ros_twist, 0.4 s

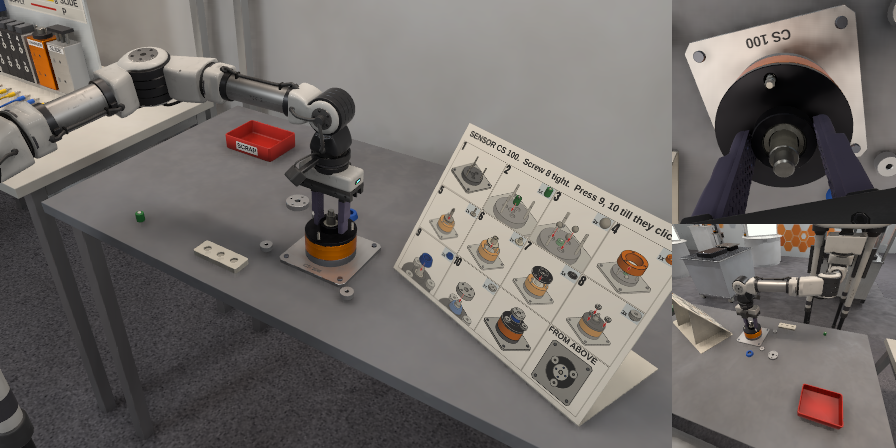R 671 -403 79, 0 0 -100, -1 100 0, 43. Base. Camera -76 -909 693, 69 46 -57, 55 -83 0

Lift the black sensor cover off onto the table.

twist: {linear: {x: 0.000, y: 0.001, z: 0.020}, angular: {x: 0.00, y: 0.00, z: -0.01}}
gripper: {position: 0.034}
cmd_vel: {linear: {x: 0.000, y: 0.000}, angular: {z: 0.000}}
